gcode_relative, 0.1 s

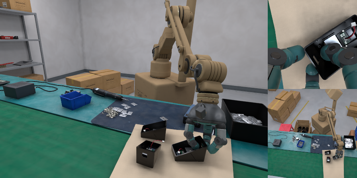R 314 711 46, 24 34 -91, 9 -94 -32, 28, tips 0 -24 120, 22 13 119, -21 12 120. Camera 656 980 342, -37 -87 -32, -92 38 2

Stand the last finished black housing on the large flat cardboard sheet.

G91 G1 X0.1 Y0.4 Z10.3
